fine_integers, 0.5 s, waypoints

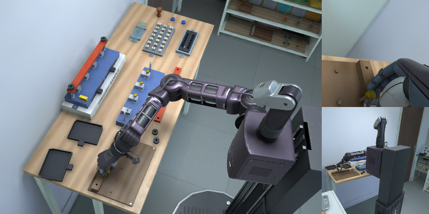R 564 44 40, 0 0 -100, 84 54 0, 10, tips 12 26 105, 20 50 105, 5 48 106, -9 34 56, -18 33 50. Base. Camera 381 614 1284, 1 -59 -80, -99 -13 8
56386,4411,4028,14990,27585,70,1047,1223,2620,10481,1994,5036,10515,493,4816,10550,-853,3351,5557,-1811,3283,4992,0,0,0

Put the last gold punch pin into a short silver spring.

56311,3492,7097,14990,27587,72,0,1418,3975,10101,1910,4351,10412,493,4380,10384,-846,3349,5116,-1679,3284,4690,0,0,0
